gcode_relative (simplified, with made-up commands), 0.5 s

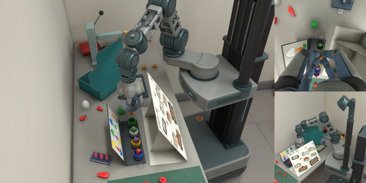R 494 127 129, 0 0 -100, -67 74 -1, 10, tips 0 -14 158, 16 0 157, 0 15 158, -14 0 157. Base. Camera 727 990 1026, -22 -71 -67, -94 33 -4

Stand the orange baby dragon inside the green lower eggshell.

G91 G1 X0.8 Y-1.2 Z-42.0 A0.7 B1.6 C-3.8 S0.0
M100 (middle) 1.0 0.4 0.0
